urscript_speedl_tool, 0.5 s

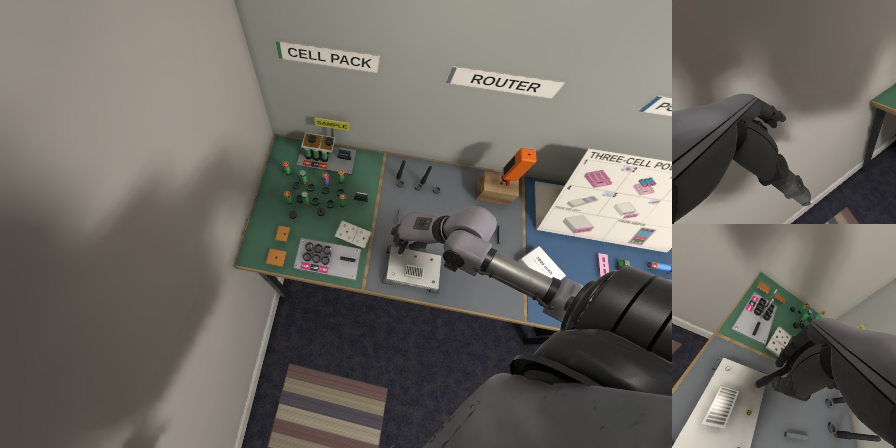R 191 833 266, 2 100 1, -92 1 38, 15, tips 15 32 124, 22 61 125, 5 62 125, -11 40 66, -27 38 59. L -243 691 -223, 1 96 30, 92 11 -37, 96, tips 15 12 123, 26 -105 124, 5 -106 125, -16 -106 122, -40 -102 103. Base. Camera 960, 0 93 36, 100 0 0

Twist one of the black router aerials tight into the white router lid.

speedl(in_tool([-0.002, -0.001, -0.001, 0.00, 0.00, -2.08]), a=5) # right
rq_move(215) # right
set_thumb([0.000, 0.000, 0.000]) # right
set_index([0.000, 0.000, 0.000]) # right
set_middle([0.000, 0.000, 0.000]) # right
set_ring([0.000, 0.000, 0.000]) # right
set_little([0.000, 0.000, 0.000]) # right
speedl(in_tool([0.000, 0.000, 0.000, 0.00, 0.00, 0.00]), a=5) # left
rq_move(0) # left
set_thumb([0.000, 0.000, 0.000]) # left
set_index([0.000, 0.000, 0.000]) # left
set_middle([0.000, 0.000, 0.000]) # left
set_ring([0.000, 0.000, 0.000]) # left
set_little([0.000, 0.000, 0.000]) # left
set_base([0.000, 0.000, 0.000])
